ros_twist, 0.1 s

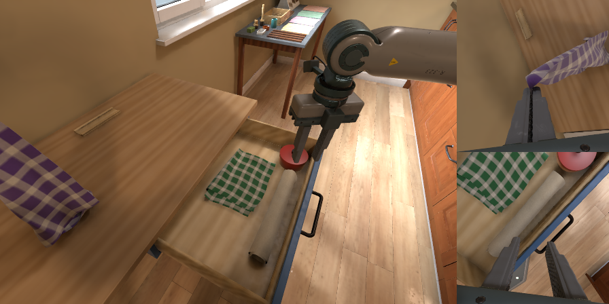R 476 -238 988, 0 0 -100, 1 -100 0, 41. L 411 394 1372, 48 30 -82, -65 -51 -57, 2. Base. Head -6 46. Camera 134 -8 1378, 69 -7 -72, -10 -100 0

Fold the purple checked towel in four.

right_twist: {linear: {x: 0.000, y: 0.000, z: 0.000}, angular: {x: 0.00, y: 0.00, z: 0.00}}
right_gripper: {position: 0.041}
left_twist: {linear: {x: 0.000, y: 0.000, z: 0.000}, angular: {x: 0.00, y: 0.00, z: 0.00}}
left_gripper: {position: 0.000}
cmd_vel: {linear: {x: 0.000, y: 0.000}, angular: {z: 0.00}}
head: {pan: 0.00, tilt: 0.00}
